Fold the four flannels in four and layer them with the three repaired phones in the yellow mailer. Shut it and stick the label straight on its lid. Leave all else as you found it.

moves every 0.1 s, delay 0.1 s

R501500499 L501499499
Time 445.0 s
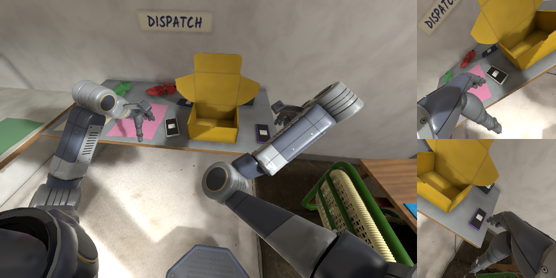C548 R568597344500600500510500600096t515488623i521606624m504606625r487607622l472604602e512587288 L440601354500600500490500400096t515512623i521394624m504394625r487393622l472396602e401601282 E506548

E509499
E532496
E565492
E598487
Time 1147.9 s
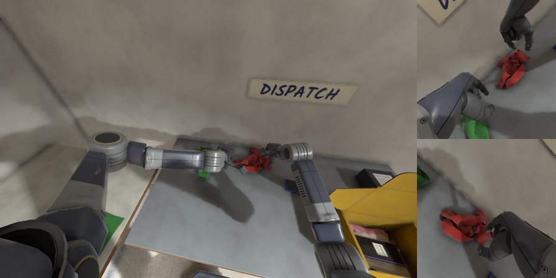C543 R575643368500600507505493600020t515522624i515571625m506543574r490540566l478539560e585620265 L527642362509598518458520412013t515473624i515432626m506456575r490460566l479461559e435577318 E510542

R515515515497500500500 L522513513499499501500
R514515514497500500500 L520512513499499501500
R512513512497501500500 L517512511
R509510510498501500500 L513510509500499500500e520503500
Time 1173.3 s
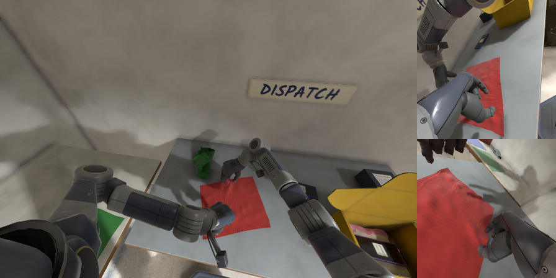C543 R527664351500600500401500486020t515522624i515571625m507544574r490541566l479539559e572609285 L516652295499600500417500445020t515477624i515429625m507456574r490460566l479461560e419595304 E510542

R499497497 L516506505500512500500e511485514
R499498496 L516506505500512499500
R499498496500499500500 L514507505500512500500
R499498496 L512507505500512500500
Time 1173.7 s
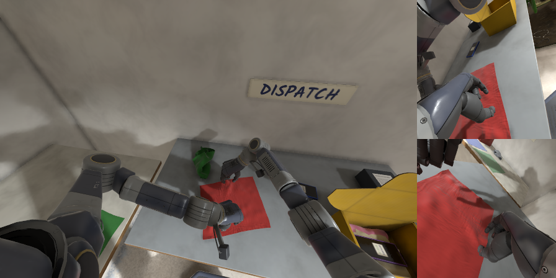C543 R526663350500600500401500485020t515522624i515571625m507544574r490541566l479539559e572609284 L523655298500600500408500461020t515477624i515429625m507456574r490460566l479461560e424590310 E510542

R498499497 L511507504500510499500
R498500497 L509508503500508500500
R498500496500499500500 L508509503500507500500
R499501496 L507509502500506500500
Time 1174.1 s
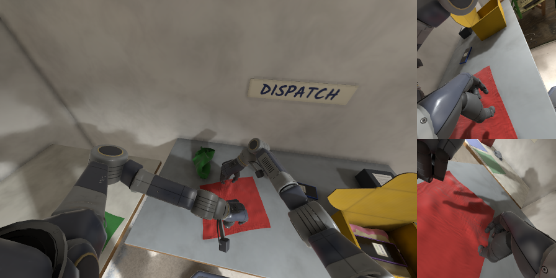C543 R526663349500600500401500484020t515522624i515571625m507544574r490541566l479539559e572610284 L527658300499600500403499475020t515477624i515429625m507456574r490460566l479461560e429585314 E510542

R499502497500499500500 L506509501500505500500
R499503497 L505509501500505499500
R499503497 L502509501500504499500
R500503498 L500508500500502500500
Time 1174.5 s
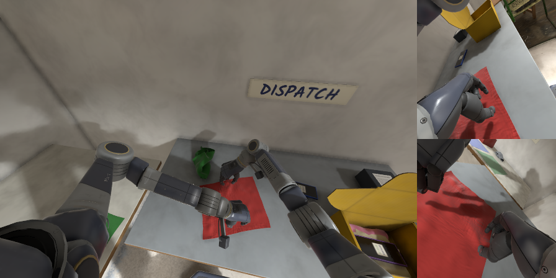C543 R525664348500600500402500483020t515522624i515571625m507544574r490541566l479539559e571610283 L530663301500600500402500483020t515477624i515429625m507456574r490460566l479461560e433583315 E510542

R500503499 L500507499
R500503499 L501507499
R500503498 L500506499
R500503498 L500505499
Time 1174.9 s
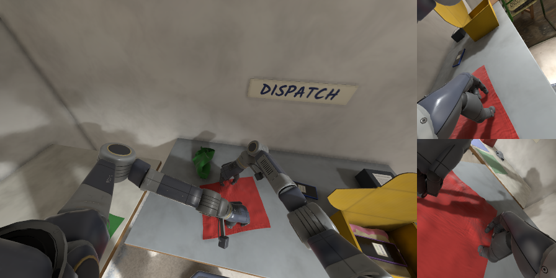C543 R525666348500600500402500483020t515522624i515571625m507544574r490541566l479539559e571611283 L530666301500600500401500484020t515477624i515429625m507456574r490460566l479461560e434585315 E510542

R500502499 L500503500
R500501499 L500502499
R500501499
Li499499501
Ri500500501
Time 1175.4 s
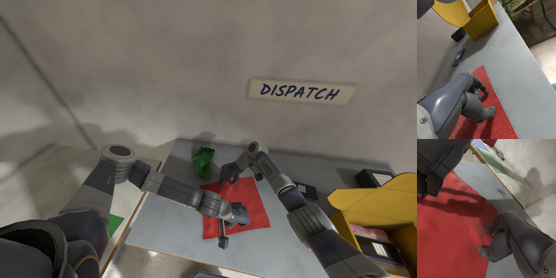C542 R525667348500600500402500483020t515522624i515571625m507544574r490541566l479539559e571611283 L530667302500600500401500484020t515478624i515430625m507456574r490460566l479461560e434586315 E510542

hold
Rt500504501i500498501 Lt500495500i500503500
R500501499t500504500i500495500 Li500505500
Rt500505500i500494500 L499503500t500495500
Rt500506500i500493500 Lt500496500i500506500
Ri500494500 Lt500496500i501506500
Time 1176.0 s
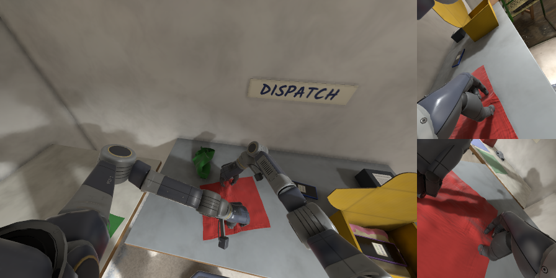C542 R525667348499600500402499483014t515526624i515567626m507544574r490541566l479539559e571611283 L531667302501600500401501484014t515473624i515433626m507456574r490460566l479461560e434586315 E510542

Rt500504500i501493500 Lt500496500i501506500
Rt500505500i501492500 Lt500496500i501507500
Rt500505500i501493500 Lt500496500i501507500
Rt500505500i501492499 Lt500496500i501507500
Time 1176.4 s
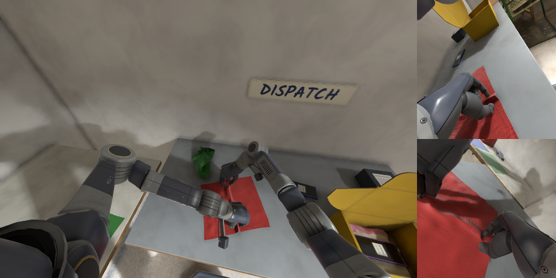C542 R525667348499600500402499483007t515530625i516561626m507544574r490541566l479539559e571611284 L531667302501600500401501484008t515470624i515437626m507456574r490460566l479461560e434586315 E510542

Rt500505500i501492499 Lt500496500i501508499
Rt500506500i501492499 Lt500495500i501508499
Rt500506500i501494499 Lt500495500i501507499
Rt500507499i501494498 Lt500495500i501506499
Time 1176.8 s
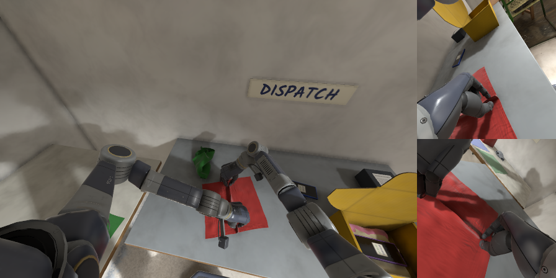C542 R525667348500600500402500483000t516536625i517553626m507544574r490541566l479539559e571611284 L531667302501600500401501484000t515465625i516445626m507456574r490460566l479461560e434586315 E510542

Rt499508499 Lt500495500i501505499
Rt500506498i500497499 Lt500494499i501506498
Rt500509497i501493498m500500498r500500499l500500499 Lt500495499i500504499
Rt501512495i502489496m500500497r500500497l501500497 Lt500491497i501510497m500500499r500500499l500500499
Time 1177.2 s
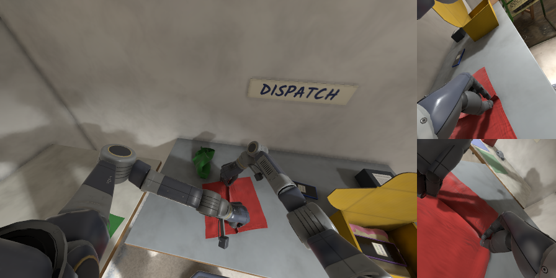C542 R525667348500600500402500483000t515539625i517551625m507544574r490541566l479539559e571611284 L530667302500600500401500484000t515462625i517447626m507456574r490460566l479461560e434586315 E510542

Lt501487495i502514495m500500497r500500497l501500497
Rm500500497r500500497
Rm500500497r500500497l501500497 Lm500500497r500500497
Rm500500497 Lm500500497r500500497l501500497
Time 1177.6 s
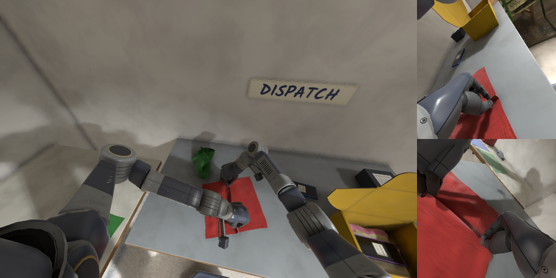C542 R525667348500600500402500483000t514540624i518550625m507544571r490541563l479539557e571611283 L530667302500600500401500484000t515463625i516447626m507456572r490460564l479461557e434586315 E510542

Rm500500497r500500497 Lm500500497
Rm500500497r500500497l500500498 Lm500500497r500500497
Rm500500497 Lm500500497r500500497l500500498
Rm500500497r500501497l500501498 Lm500500497l500500498
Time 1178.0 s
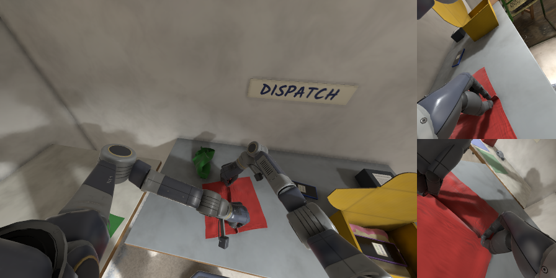C542 R525667348500600500402500483000t514540624i518550625m507544567r490540559l479539554e571611283 L530667302500600500401500484000t515463625i516447626m507456568r490460561l479461555e434586315 E510542

Rm500500497 Lm500500497r500499497
Rl500501499 Lm500500497l500499498
Rm500501498r499501499l500501499
Lm500499498r499499499
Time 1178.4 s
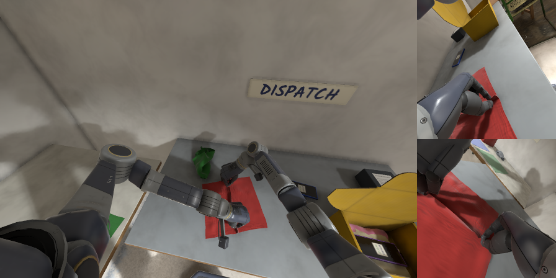C542 R525667348500600500402500483000t514540624i518550625m507544563r490541557l479540552e571611283 L530667302500600500401500484000t515463625i516448626m507456564r490459557l479460552e434586315 E510542

Rr499501499l500501499 Lr499499499l500499499
Rr500501499 Lr499498499
Rl500501500
Ll500499500
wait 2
R500499499t502508497i501493497m500500501r500500501
R500497499t501498499i499504500m500499505r500500503l500499501
R500495499t501486501i498517501m500499509r500498508l500499504
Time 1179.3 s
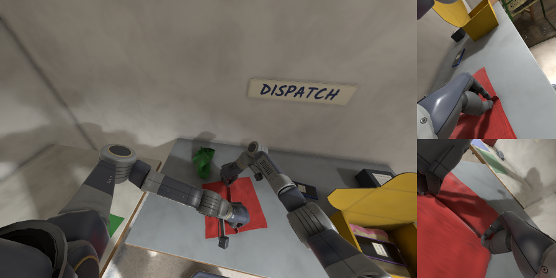C543 R525667348500600500402500483000t514540624i518550625m507545563r490543556l478542551e571611283 L530667302500600500401500484000t515463625i516448626m507455563r490457556l478458551e434586315 E510542

R500494499t501482501i497521501m500500508r500499506l501498505
R500494499i498517500m500500506
R501494499m500499503r500500502l500499502
R501494498500501500500m500500502r500500502l500500502
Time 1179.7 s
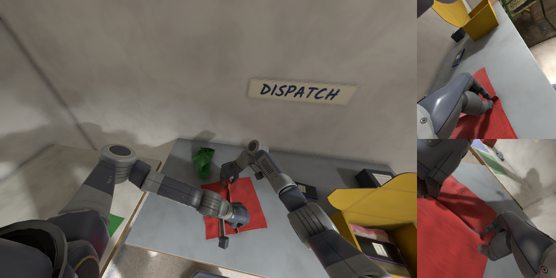C543 R525664348500600500402500483019t515523625i515570625m507544573r490541563l479540556e572611283 L530667302500600500401500484000t515463625i516448626m507455563r490457556l478458551e434586315 E510542

R500495496500502500500m499500501r500500502e506501497
R500497495500502500500r500500502
R500497496500502500500r500499501l500500502
Rr500499501
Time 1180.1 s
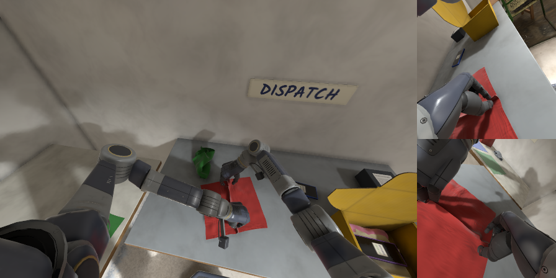C543 R526662347500600500401500486020t515522625i515571625m506544574r490541565l478540558e574612282 L530667302500600500401500484000t515463625i516448626m507455563r490457556l478458551e434586315 E510542

Lt501486496
R500500499
Rl501499501
R500500498t500503500i500497500
R501500495t500506499i500496499l501500500
R502500492500501500500t500503500i500498500
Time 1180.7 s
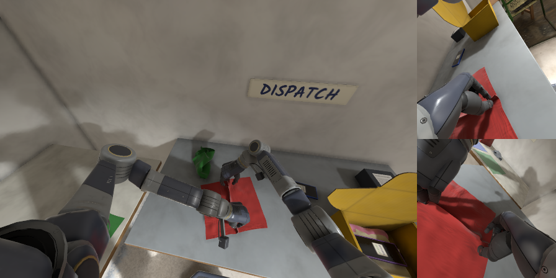C543 R526662347500600500401500486020t515522625i515571625m506544574r490540566l479539560e574612281 L530667302500600500401500484000t515462625i516447626m507455563r490457556l478458551e434586315 E510542

R503501491t500504499i500497499
R503502491500501500500t500499500i500500501
R502505493500501500500
R501507495500502500500
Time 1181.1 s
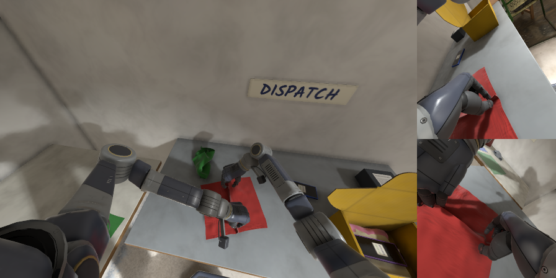C543 R526663343500600500401500487014t515527624i516568625m506544574r490540566l479539559e575615278 L530667302500600500401500484000t515462625i516447626m507455563r490457556l478458551e434586315 E510542

R500508496
R500508498
hold
R500501499
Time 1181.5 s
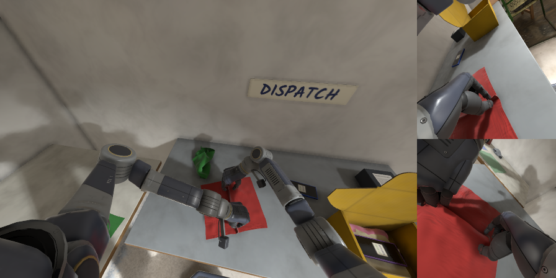C543 R527666342500600500401500489016t515525624i516569626m506544574r490540566l479539559e575617276 L530667302500600500401500484000t515462625i516447626m507455563r490457556l478458551e434586315 E510542

Ri499500499
hold
Rt500504500i500494499
Ri500496500
Rt500504500
Rt500504500i500497500
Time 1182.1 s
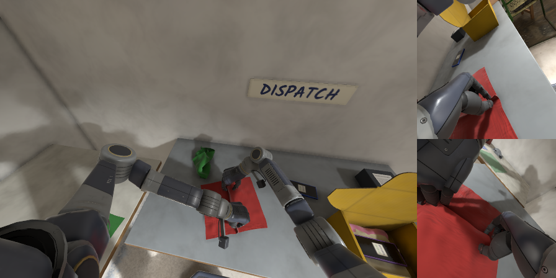C542 R527667342500600500401500489012t515527624i515565625m506544574r490540566l479539559e575617276 L530667302500600500401500484000t515462625i516447626m507455563r490457556l478458551e434586315 E510542

Rt500504500i500496500
Rt500504500
Rt500504500i500496500
Rt500504500i500496500
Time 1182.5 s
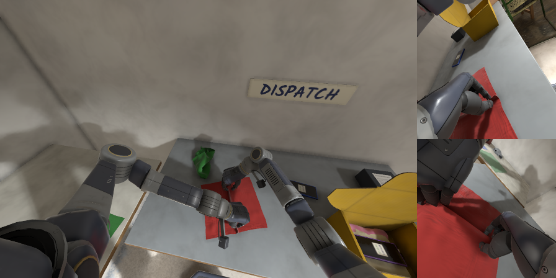C542 R527667342500600500401500489006t515531624i516561625m506544574r490540566l479539559e575617276 L530667302500600500401500484000t515462625i516447626m507455563r490457556l478458551e434586315 E510542

Rt500505500i501496500
R500501499t500505500i501495500
Rt500506500i501495500
Rt500507500i500494500
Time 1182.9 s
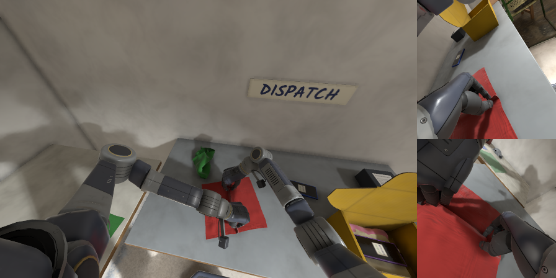C542 R527667342500600500401500489001t515534625i516557626m506544574r490540566l479539559e575617276 L530667302500600500401500484000t515462625i516447626m507455563r490457556l478458551e434586315 E510542

Rt500508499i500494499
Rt500508499i501494499
Rt500508499i501494498
Rt500503499
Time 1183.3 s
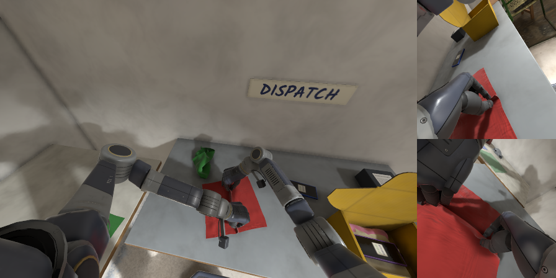C542 R527666342500600500401500489000t515539626i516554626m506544574r490540566l479539559e575617276 L530667302500600500401500484000t515462625i516447626m507455563r490457556l478458551e434586315 E510542

Rt500504498i500496499
Rt500509497i501492498m501500499r500500499l500500499
Rt501514495i502488496m501500497r500500497l500500497
hold
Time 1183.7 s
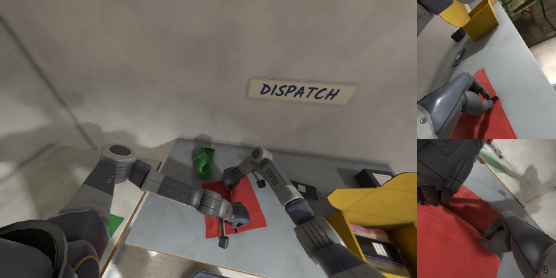C542 R527667342500600500401500489000t515539625i516553626m506544573r490540566l479539559e575617276 L530667302500600500401500484000t515462625i516447626m507455563r490457556l478458551e434586315 E510542

Ri502488495m500500497r500500497
Rm500500497r500500497l501501498
Rm500500497l501501498
Ri502487496m500500497r500500497l501501498
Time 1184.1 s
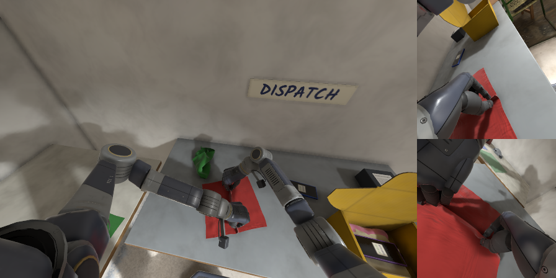C542 R527667342500600500401500489000t515540625i516554626m507544569r490540562l479540556e575617276 L530667302500600500401500484000t515462625i516447626m507455563r490457556l478458551e434586315 E510542

Rm500500497r500500497l500500498
Rm500500497l500500498
Rm500500497r500501497l500500498
Rm500500497l500501498
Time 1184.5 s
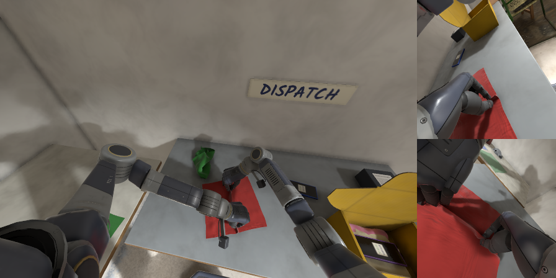C542 R527667342500600500401500489000t515539625i516553626m507544566r490540559l479540553e575617276 L530667302500600500401500484000t515462625i516447626m507455563r490457556l478458551e434586315 E510542

Rm500501498
Rm500501498r499501499
R500498499l500501499 L499500499
R500494499r499501499 L499496499
R500489499r500502499 L499490500e501488504
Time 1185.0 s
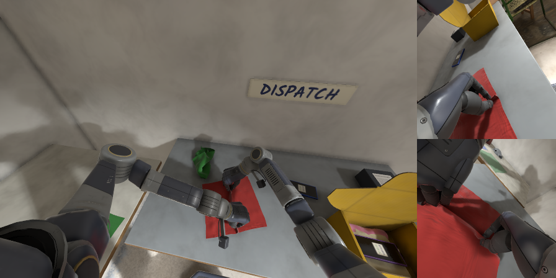C543 R527666342500600500401500489000t515539625i516552626m507545563r490542557l478542551e575617276 L530666301500600500401500484000t515462625i516447626m507455563r490457556l478458551e434585315 E510542

R500484499 L500485499e501485505
R499481499 L500482498
R499480499 L500480499500501500500
R499479500500502500500 L499478499500502500500
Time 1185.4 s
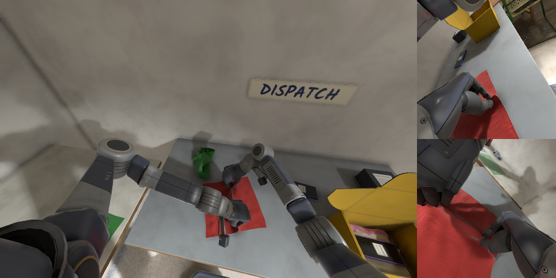C543 R527659342500600500401500489000t515539625i516552626m507545562r490543556l478542551e576616277 L530660301500600500401500484000t515462625i516447626m507455563r490457556l478458551e434579317 E510542

R499478500500503500500 L498478499500502500500
R498477500500503500500 L496478500500502500500
R497477501500503500500 L494477500500503500500
R497478501500503500500 L492478500500503500500
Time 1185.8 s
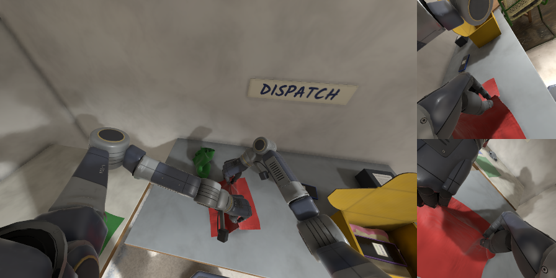C543 R526651342500600500400500492000t515539625i516552626m507545562r490543556l478542551e577615277 L529651302500600500401500487000t515462625i516447626m507455563r490457556l478458551e433572318 E510542

R497479501500503500500 L491479500500503500500e496470501
R496480501500503500500e500496504 L491481501500503500500e495469499
R496481501500503500500e502493506 L490483501500503500500e493473497
R495483501500504500500 L489484501500504500500e491474496
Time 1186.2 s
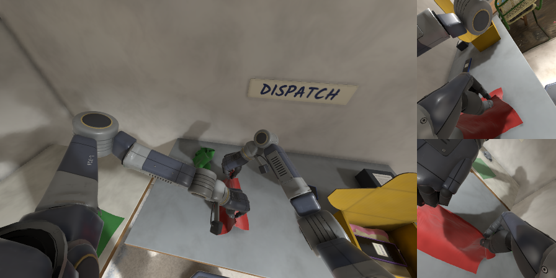C543 R524640343500600500400500498000t515539625i516552626m507545562r490543556l478542551e578612280 L525641303500600500400500492000t515462625i516447626m507455563r490457556l478458551e429557318 E510542

R493485501500504500500 L488484502500505500500e492476494
R491486501500504500500 L486486501500505501500e489478493
R490486502500504500500 L485486501500504500500e486482491
R489486502500504500500 L483487502500504500500
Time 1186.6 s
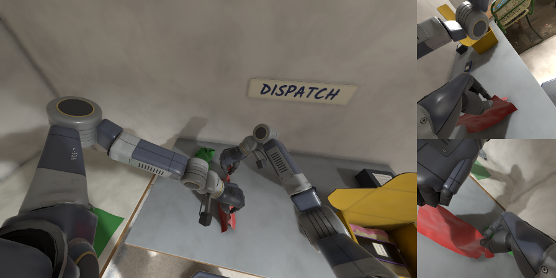C543 R522635344500600500400500503000t515539625i516552626m507545562r490543556l478542551e577610282 L520635303500600500400500498000t515462625i516447626m507455563r490457556l478458551e426549315 E510542

R488487502500505500500 L482488503499504500500
R487488503500505500500 L481489503499505500500
R486489502500504500500 L481490502500505500500
R487491502500504500500 L482491502500504501500
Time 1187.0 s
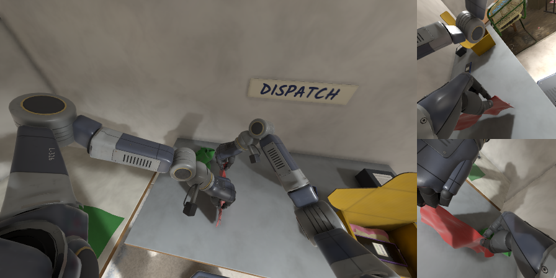C543 R517629345500600500400500510000t515539625i516552626m507545562r490543556l478542551e575608284 L512629305500600500400500504000t515462625i516447626m507455563r490457556l478458551e416546310 E510542

R489493502501503501500 L484493502500503501500e481504489
R492495501501502501500 L487495502500503500500e486503491
R494496500500502500500 L491497501e491504494
hold
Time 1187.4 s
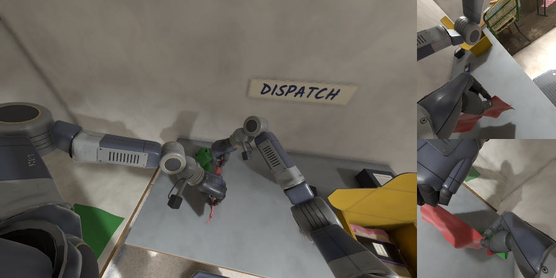C543 R511626347500600500401499515000t515539625i516552626m507545562r490543556l478542551e573607286 L505627307500600500400500510000t515462625i516447626m507455563r490457556l478458551e406548304 E510542

hold
R501500499
hold
hold
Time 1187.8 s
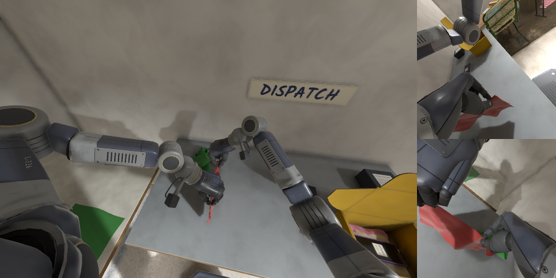C543 R511626347500600500401500515000t515539625i516552626m507545562r490543556l478542551e573607286 L504627307500600500400500510000t515462625i516447626m507455563r490457556l478458551e406549304 E510542

hold
hold
R501500498
hold
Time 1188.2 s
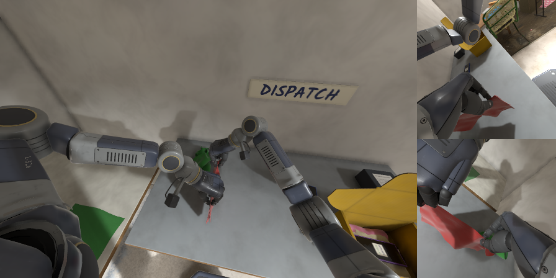C543 R511626347500600500401500515000t515539625i516552626m507545562r490543556l478542551e573607286 L504627307500600500400500510000t515462625i516447626m507455563r490457556l478458551e406549304 E510542

R501499499
hold
hold
hold
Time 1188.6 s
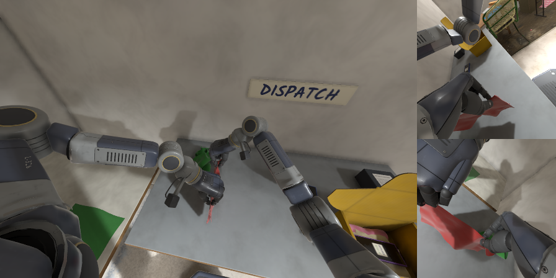C543 R511626347500600500401500515000t515539625i516552626m507545562r490543556l478542551e573607286 L504627307500600500400500510000t515462625i516447626m507455563r490457556l478458551e406549304 E510542

hold
hold
hold
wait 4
R500503499 L499502499
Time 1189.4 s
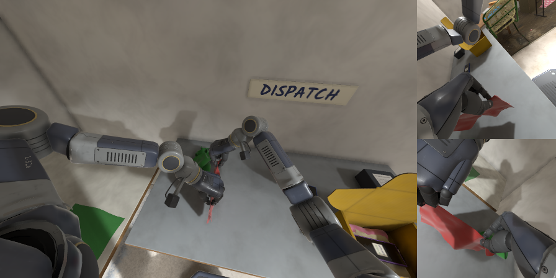C543 R511626347500600500401500515000t515539625i516552626m507545562r490543556l478542551e573607286 L504627307500600500400500510000t515462625i516447626m507455563r490457556l478458551e406549304 E510542

R499506499 L498506499
R499509499 L499509499
R499511499 L499511499
R500513499 L500513499
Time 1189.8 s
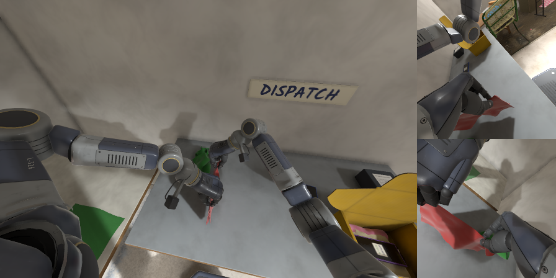C543 R511629347500600500401500515000t515539625i516552626m507545562r490543556l478542551e572608285 L503630307500600500400500510000t515462625i516447626m507455563r490457556l478458551e406550304 E510542

R501513498 L502513499501500501500
R506512497501500502500 L506513498501500502500
R512511497501500503500 L512511497501500502500e519498513
R517511496501500503500 L517511495501500503500e526497516
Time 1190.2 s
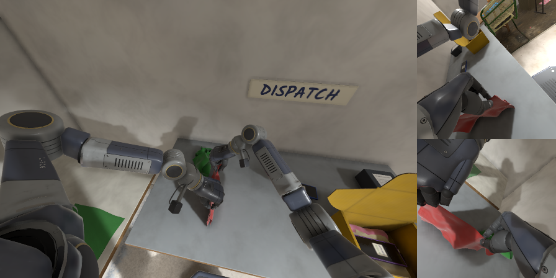C543 R512635346498600501401498515000t515539625i516552626m507545562r490543556l478542551e573611283 L505636307498600500401498510000t515462625i516447626m507455563r490457556l478458551e409553307 E510542

R519511496501500503500 L519511495501500503500e531496517
R518511496500500503500 L518511496500500503500
R516511496500500503500 L516511496500500503500
R515512496500500503500 L515512496501500503500
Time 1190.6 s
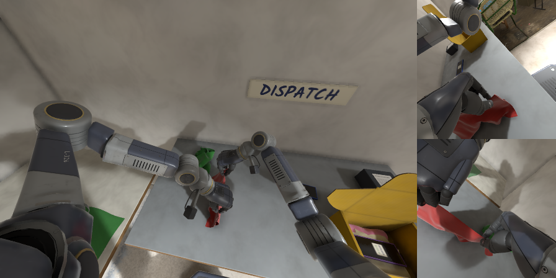C543 R519641345494600501401493515000t515539625i516552626m507545562r490543556l478542551e575615278 L512641306494600501401493510000t515462625i516447626m507455563r490457556l478458551e420551314 E510542

R515512496501500502500 L515512496501500502500
R515511496501500502500 L515512496501500502500
R515511496500500503500 L515511496501500503500e526505507
R515512497500500503500 L514512496e525504506
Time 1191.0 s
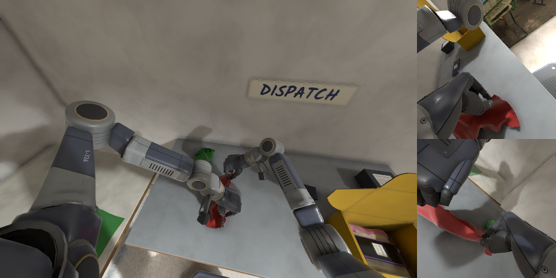C543 R526646344490599502402489515000t515539625i516552626m507545562r490543556l478542551e578618272 L519646304489599502401489510000t515462625i516447626m507455563r490457556l478458551e431554318 E510542

R515513497 L514512497501500502500e523508505
R514512496501500501500 L514512496501500502500e520509505
R514512496501500502500 L514512496500500502500e519510504
R514512496500500502500 L514512496
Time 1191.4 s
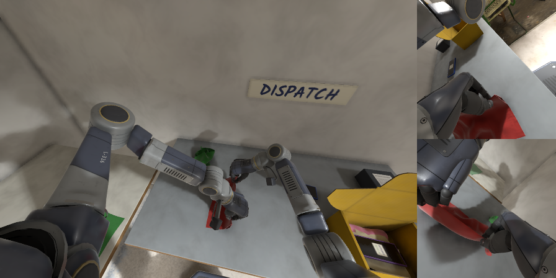C543 R533653343486599503402486515000t515539625i516552626m507545562r490543556l478542551e579621268 L526653303486599502402485510000t515462625i516447626m507455563r490457556l478458551e443558321 E510542

R514513496500500502500 L514512496501500501500
R514511497 L515512497501500502500
R515511497500500502500 L515511497501500502500
R515511496 L515511496
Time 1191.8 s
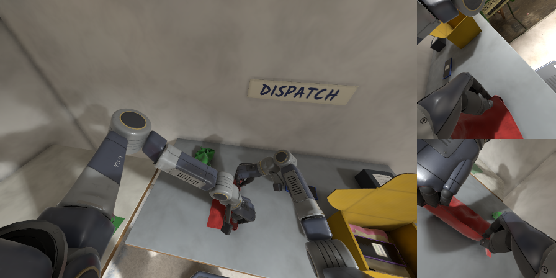C543 R539658342483598503403483515000t515539625i516552626m507545562r490543556l478542551e580622265 L532659302483598503402482510000t515462625i516447626m507455563r490457556l478458551e452562321 E510542

R515510496501500501500 L515510496501500501500e521508499
R514509496501500501500 L514509496500500502500e519505499
R513508496500500501500 L513508497
R512507497500500501500 L512507497501500501500
